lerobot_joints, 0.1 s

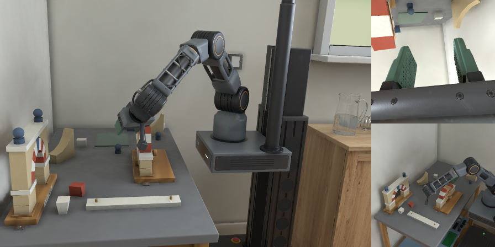R joints -47 40 83 -47 85 -52, 486 254 199, 33 -71 -62, 90 43 -1, 54. Torso joints 466. Base. Camera 504 1375 510, -18 -95 -25, -98 17 5
{"j1.pos": -46.8, "j2.pos": 39.9, "j3.pos": 82.8, "j4.pos": -47.2, "j5.pos": 85.1, "j6.pos": -52.2, "grip.pos": 57, "t1.pos": 465.9, "forward.pos": 0.0, "left.pos": 0.0, "turn_left.pos": 0.0}

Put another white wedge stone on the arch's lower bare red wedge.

{"j1.pos": -48.0, "j2.pos": 43.2, "j3.pos": 79.2, "j4.pos": -52.6, "j5.pos": 74.8, "j6.pos": -60.1, "grip.pos": 57, "t1.pos": 465.9, "forward.pos": 0.0, "left.pos": 0.0, "turn_left.pos": 0.0}
